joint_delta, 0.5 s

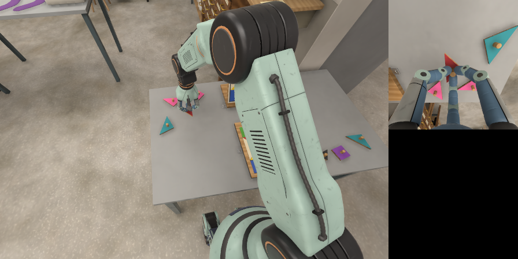R joints -17 42 88 -4 43 -40, 525 160 75, 0 -1 -100, 51 86 -1, 7, tips 0 -12 146, 9 5 146, -10 6 146. Torso joints 287. Base. Head -8 60. Camera 38 201 722, 49 -7 -87, -14 -99 0

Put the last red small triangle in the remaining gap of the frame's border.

R578383727516392538493t500510495i487493492m513493493 B500500500
